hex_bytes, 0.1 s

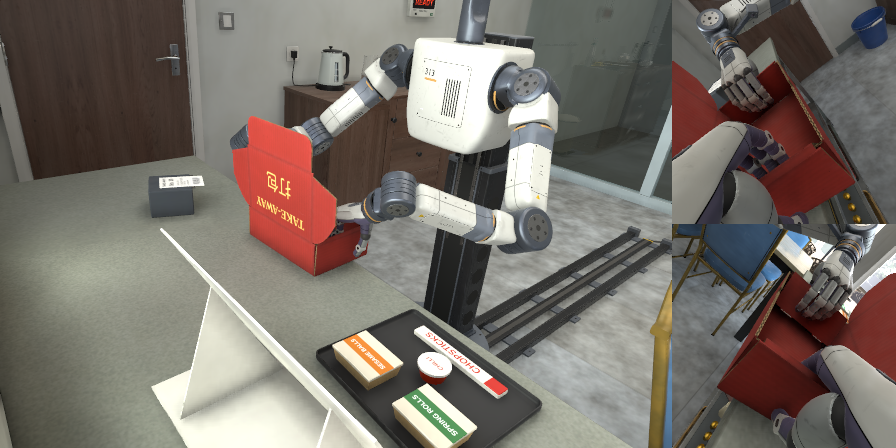R -114 542 1139, 11 98 -18, 64 -21 -74, 3, tips 16 43 120, 21 60 124, 5 62 123, -12 63 122, -28 68 109. L 60 520 965, -12 98 12, 67 17 -72, 48, tips 15 -16 124, 21 -79 125, 4 -80 125, -12 -78 122, -28 -79 109. Base. Camera 1366, 3 44 90, 100 -6 0

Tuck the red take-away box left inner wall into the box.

800800800800800800FFF8008008008008008008008008008008008008008008008058038117EF80C7FE8698017E680080080080080080080080080080080081D800800800800
